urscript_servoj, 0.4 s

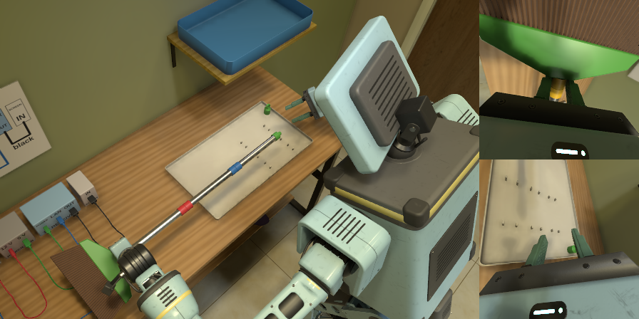R joints 47 51 -31 102 88 -43 83, 550 -228 104, 49 70 -52, 70 4 72, 48. L joints 13 73 17 97 76 -64 91, 489 586 164, 55 -4 -84, 84 0 55, 26. Torso joints 428. Base. Camera -15 726 1285, 38 -45 -81, -71 -71 6
servoj([0.8195, 0.8886, -0.5480, 1.7761, 1.5322, -0.7578, 1.4507]) # right
rq_move(144) # right
servoj([0.2280, 1.2777, 0.2962, 1.6868, 1.3208, -1.1124, 1.5864]) # left
rq_move(195) # left
set_torso([0.428])
set_base([0.000, 0.000, 0.0000])

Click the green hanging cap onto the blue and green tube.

servoj([0.9454, 0.8399, -0.7369, 1.8557, 0.7834, -0.8596, 1.4588]) # right
servoj([0.2367, 1.2802, 0.2915, 1.6762, 1.3422, -1.1189, 1.5797]) # left
rq_move(255) # left
set_base([0.000, 0.000, -0.0002])
